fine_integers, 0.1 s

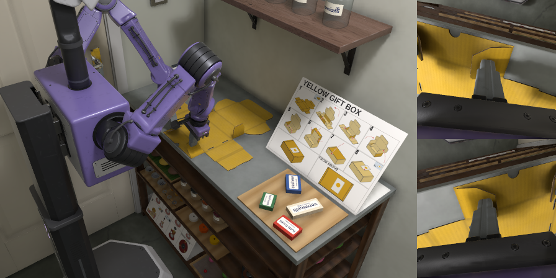R 404 -57 39, 0 26 -97, -2 97 26, 0. L 402 80 39, 1 -26 -97, -2 97 -26, 0. Base. Camera -228 -1040 980, 46 64 -62, 82 -58 1
40384,-5691,3864,322,-31124,-4083,0,40158,7988,3931,-310,31061,-4106,0,0,0,0

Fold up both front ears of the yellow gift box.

40556,-6226,8200,337,-31154,-4002,0,40331,8495,8255,-316,31087,-4011,0,-3,0,4
